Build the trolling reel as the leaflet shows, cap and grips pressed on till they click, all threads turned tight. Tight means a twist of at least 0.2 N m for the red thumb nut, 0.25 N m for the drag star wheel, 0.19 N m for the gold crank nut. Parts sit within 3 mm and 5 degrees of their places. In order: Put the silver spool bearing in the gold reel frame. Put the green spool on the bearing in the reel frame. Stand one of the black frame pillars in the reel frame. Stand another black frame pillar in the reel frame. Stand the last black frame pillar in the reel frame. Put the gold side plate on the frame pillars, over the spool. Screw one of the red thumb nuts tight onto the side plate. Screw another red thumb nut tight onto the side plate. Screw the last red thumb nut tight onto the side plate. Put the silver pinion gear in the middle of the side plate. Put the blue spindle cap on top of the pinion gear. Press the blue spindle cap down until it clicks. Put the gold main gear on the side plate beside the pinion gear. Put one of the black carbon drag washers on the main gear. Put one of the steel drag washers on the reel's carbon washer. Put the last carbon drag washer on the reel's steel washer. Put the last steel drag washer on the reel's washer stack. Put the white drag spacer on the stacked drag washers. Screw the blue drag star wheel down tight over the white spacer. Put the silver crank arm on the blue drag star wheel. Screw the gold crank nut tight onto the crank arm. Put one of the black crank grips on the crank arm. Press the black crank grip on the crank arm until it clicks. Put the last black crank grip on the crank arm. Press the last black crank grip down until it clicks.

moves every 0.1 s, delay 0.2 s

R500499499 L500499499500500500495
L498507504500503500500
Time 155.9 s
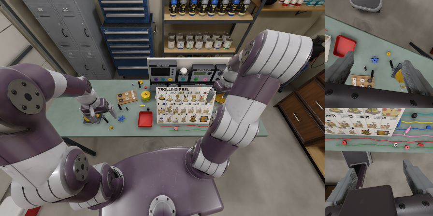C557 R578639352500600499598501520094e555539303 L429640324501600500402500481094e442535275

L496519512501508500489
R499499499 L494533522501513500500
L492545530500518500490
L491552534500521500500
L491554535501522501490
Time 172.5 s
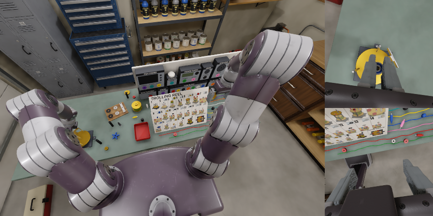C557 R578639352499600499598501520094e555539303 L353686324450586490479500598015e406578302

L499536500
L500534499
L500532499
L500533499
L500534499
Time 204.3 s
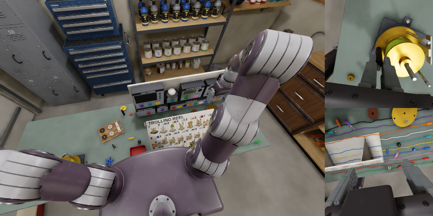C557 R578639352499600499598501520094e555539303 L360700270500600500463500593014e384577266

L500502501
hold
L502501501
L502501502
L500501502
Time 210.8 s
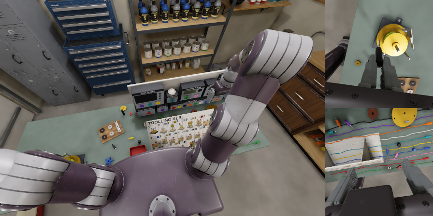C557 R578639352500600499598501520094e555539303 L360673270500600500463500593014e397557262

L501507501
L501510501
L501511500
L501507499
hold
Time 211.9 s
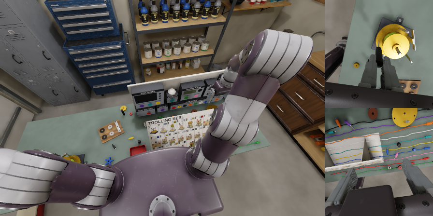C557 R578639352500600499598501520094e555539303 L361680270500600500463500593014e394561264

L500529499
L501529500
L500523500
L500516500
L500508500
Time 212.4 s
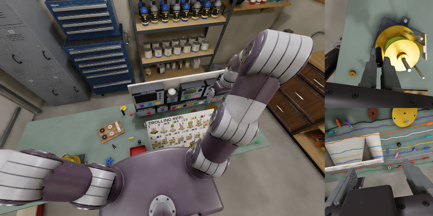C557 R578639352500600499598501520094e556539303 L361696270500600500463500593014e386573265

hold
hold
hold
L500502501500500500510
L500502501500500500508
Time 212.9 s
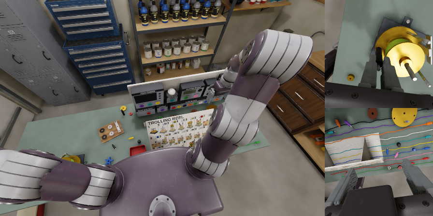C557 R578640352499600499598501520094e555539303 L360700270500600500463500593014e384577266

hold
hold
L501496499
L502484498
L504472499500500500505
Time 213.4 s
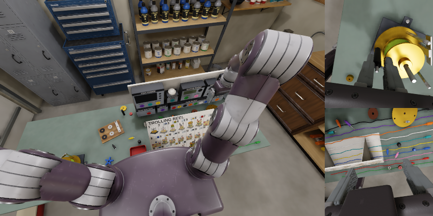C557 R578639352500600499598501520094e556539303 L361700270500600500463500593022e385577266

L518471502
L535479506500499500504
L549500508501498500500
L554518509501497500500
Re499500500 L544526507e506517514
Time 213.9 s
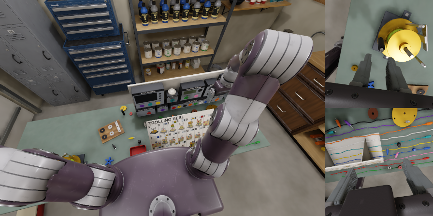C557 R578639352500600499598500520094e556539303 L368690271500600500463500593031e392566266

Re499500500 L529524504500499499500e507520509
L515514501e505514505
L505504500e503505502
Le501501501
hold
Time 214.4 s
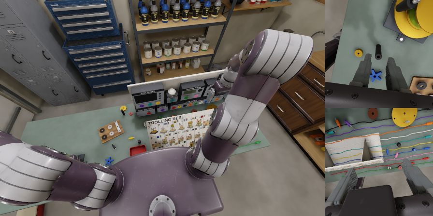C557 R578639352500600499598501520094e555538303 L387700274500600500460500592031e395572271

Re500500501 L500501499e493501503
L501511500e487510505
L502521500e485519507
L501522500
L501518500
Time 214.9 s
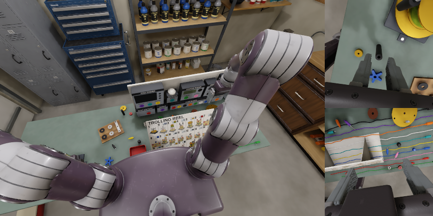C557 R578639352499600499598501520094e555538303 L387701274500600500460500592031e393574272

L501510500
L501502499
hold
hold
L500499499500500500469
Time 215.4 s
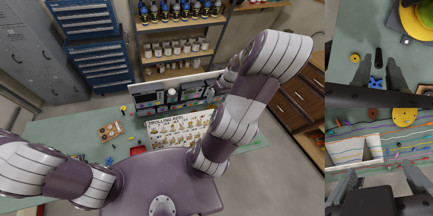C557 R578639352500600499598501520094e556538303 L388710274500600500460500592031e389582274

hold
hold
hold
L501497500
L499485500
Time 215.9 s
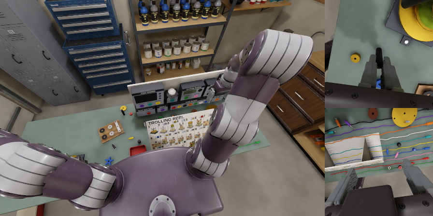C557 R578639352500600499598501520094e555538303 L388709274500600500460500592014e389582274

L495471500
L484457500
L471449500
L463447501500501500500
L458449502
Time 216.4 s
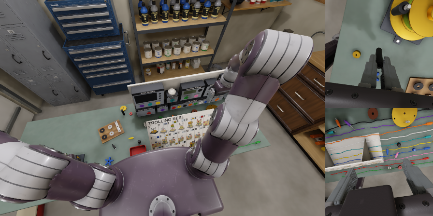C557 R578639352500600499598501520094e555539303 L383695275499600500460500592014e393571272

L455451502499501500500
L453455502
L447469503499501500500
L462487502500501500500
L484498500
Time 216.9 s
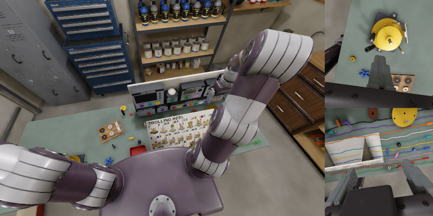C557 R578639352499600499598501520094e555539303 L359670277499600500461500592000e399556266

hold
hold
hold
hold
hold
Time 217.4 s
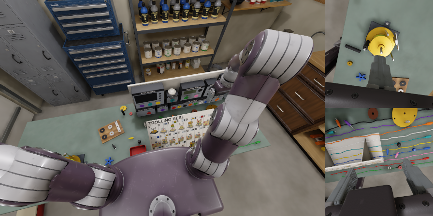C557 R578639352500600499598501520094e555538303 L352669277500600500462500593000e395558266

hold
L501500497500499500510
L503506487500494500507
L504513474500487500504
L506522460500479500500
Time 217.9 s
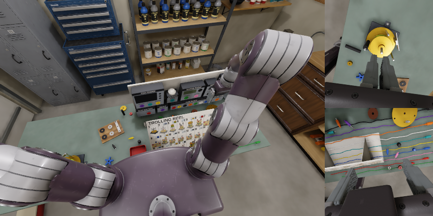C557 R578639352500600499598501520094e556538303 L352670276500600500461500592010e396558266

L508528449500474500509
L509531444500472500500
L508529446500472500505
L507524455500477500500
L506518467499483501500
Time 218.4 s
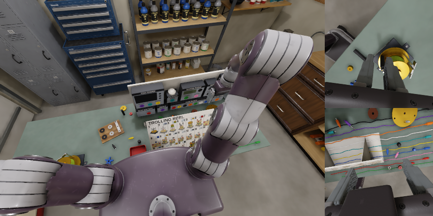C557 R578639352499600499598501520094e556539303 L355683253500600500426500567028e390564255

L504509482499490501500
L502502494
hold
hold
hold
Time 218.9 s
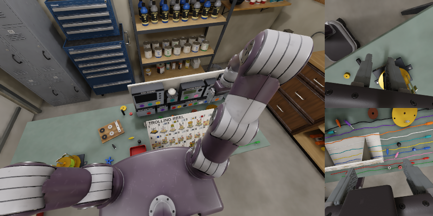C557 R578639352500600499598501520094e556538303 L357690241500600500413499550028e387569245

hold
B502497500
B509487500
B518474501
B525463501
B529458501
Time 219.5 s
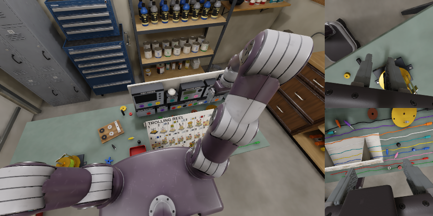C557 R578638352500600500598500520094e557538305 L358690242500600501413500550028e389569247

B529458501
B524465501
B516476501
hold
hold
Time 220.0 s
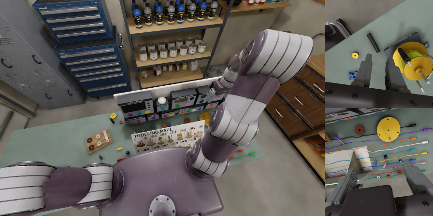C557 R577640351499600499598501520094e553538301 L356689240499600499413499550028e385569243

hold
hold
L503498503
hold
hold
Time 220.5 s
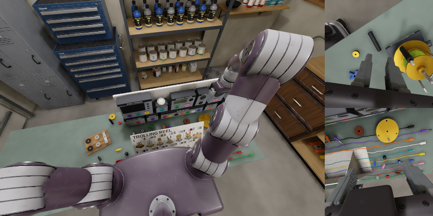C557 R578638352500600500598500520094e557538305 L358690242500600500413500550028e389569247

hold
hold
L500511495500489500500
L502522491501477500500
L502533488502467499500
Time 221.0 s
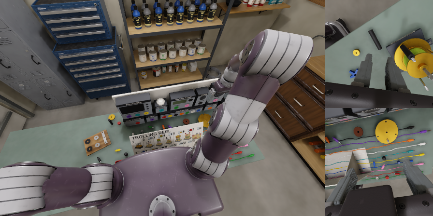C557 R578639352500600499598501520094e555539303 L357690241499600500413500550028e387569245

L502538488505462499500
Re501500500 L502533492513470499500e499534475
Re501500500 L502523497521482501500e509532470
L500516502525490503500
L499511504528494504500
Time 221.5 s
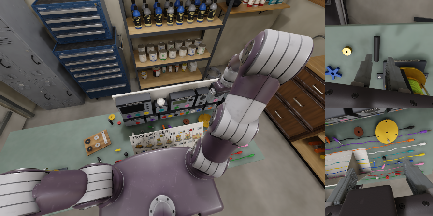C557 R578639352500600499598501520094e556538303 L358706236501600509400501498028e383584237

L499507505527497505500
L499505505524499505500
L499502503517500504500
L500500501
hold
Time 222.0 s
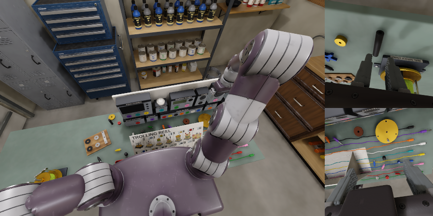C557 R578639352499600499598501520094e555538304 L357713239493585553401500486028e387601221

hold
hold
hold
hold
L500500501
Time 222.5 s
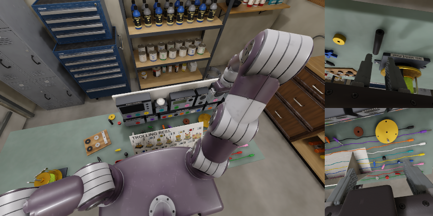C557 R578639352500600499598501520094e556538303 L357713239491581558401500486028e388603219

hold
L501499501
hold
hold
L504511502
L506521503500499500500
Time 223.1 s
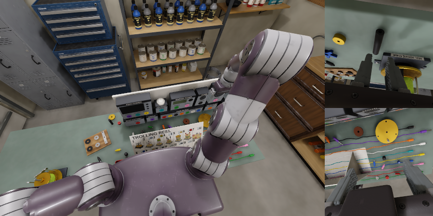C557 R578639352500600499598501520094e556538303 L357713239491581558401500486028e388603219

L505523502
L502518501
L501510500
hold
hold
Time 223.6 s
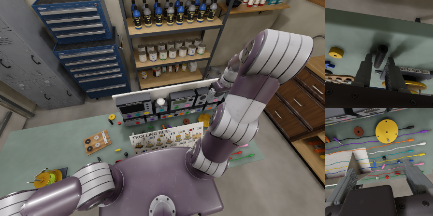C557 R578639352500600499598501520094e556538304 L359723240491581558401500485028e387611219

hold
L500499500500500500472
hold
hold
hold
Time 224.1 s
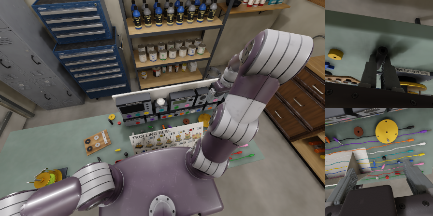C557 R578639352500600499598501520094e555538303 L359723240491581558401500485014e387612219

L501498501
L501490501
L501481500
L500474500
L501472500
L501473501
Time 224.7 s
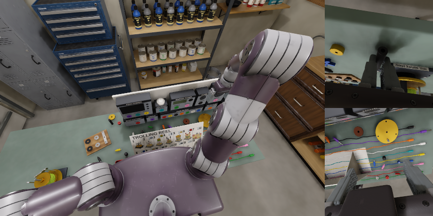C557 R578639352500600499598501520094e556538304 L359719240491581558401499485014e388608219

L501475500500500499500
L501476499495500498500
L501478498488500498500
L502485497478501496500
L503492495471501494500
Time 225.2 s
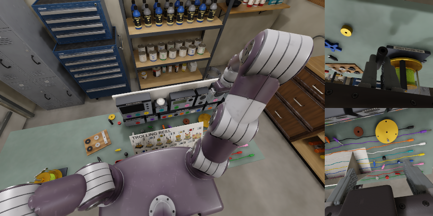C557 R578639352500600499598500520094e556538304 L359705240491583555401500485014e390594221

L502495496472500495500
Re500500500 L501496497475500496500e485479529
Re499500500 L502496500478502497500e482483528
L507498520485507499500e488490533
Re501500501 L514501543493513500500e495494540
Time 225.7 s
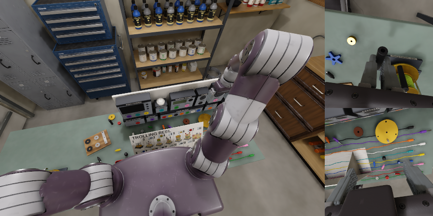C557 R578639352500600499598501520094e555538303 L360700237499599514401501485014e386579236

L516502557498518500500
L514503563500521500500
L505503565501523500500
L494504564501525500500
L478504559501526499500
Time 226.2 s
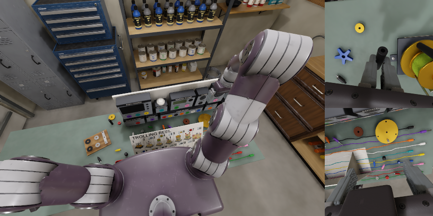C557 R578639352500600499598500520094e555539303 L366701259500600499401500511014e384576258

L465503552501527499500
L453503542501526500500
L445503532501523501500
L440502523501521501500
L439503516500519501500
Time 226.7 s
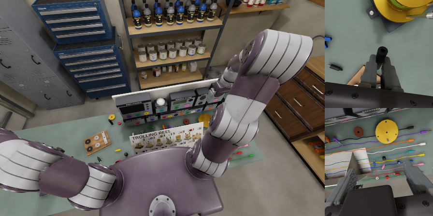C557 R578639352500600499598501520094e556539303 L353703288500600499417501556014e383583277

L452508508496514505500
L469513502491508512500
L482511497485503519500
L491506495481501524500
L494503496479500527500
